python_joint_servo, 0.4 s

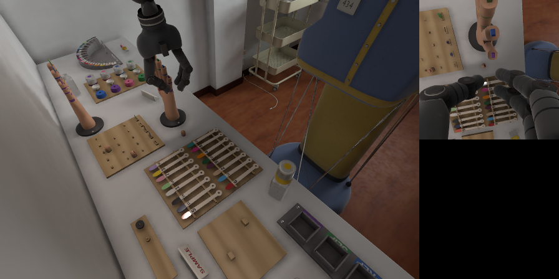R joints 127 34 -126 115 -70 26 -9, 669 -207 992, -10 -4 -99, -99 13 9, 16, tips 0 -20 177, 15 19 178, -15 19 178. Torso joints 614. Base. Camera 853 332 1365, -32 -58 -75, -85 53 -5
arm.servo_j([2.221, 0.600, -2.194, 2.009, -1.225, 0.461, -0.151])
arm.gripper.move(0.016)
arm.move_thumb(0.000, -0.020, 0.177)
arm.move_index(0.015, 0.019, 0.178)
arm.move_middle(-0.015, 0.019, 0.178)
torso.move(0.614)
base.move(0.000, 0.000, 0.000)

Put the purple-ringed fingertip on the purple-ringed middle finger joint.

arm.servo_j([2.129, 0.584, -2.222, 2.044, -1.130, 0.303, -0.349])
arm.move_thumb(0.000, -0.021, 0.177)
